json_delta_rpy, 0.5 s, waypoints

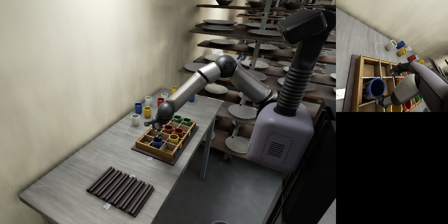R 538 18 117, -1 -1 -100, 71 -70 0, 63, tips 13 1 105, 20 77 105, 5 76 105, -8 33 56. Base. Camera 144 704 696, 38 -77 -50, -89 -46 4

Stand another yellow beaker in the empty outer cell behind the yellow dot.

{"arm": {"position": {"x": -0.1, "y": -0.2, "z": -0.4}, "thumb": {"thumb_x": 0.1, "thumb_y": 0.0, "thumb_z": 0.0}, "index": {"index_x": 0.0, "index_y": 0.2, "index_z": 0.0}, "middle": {"middle_x": 0.0, "middle_y": 0.2, "middle_z": 0.0}, "ring": {"ring_x": 0.0, "ring_y": 0.4, "ring_z": -0.4}}, "base": {"forward": 55.3, "left": -74.7, "turn_left": 0.3}}
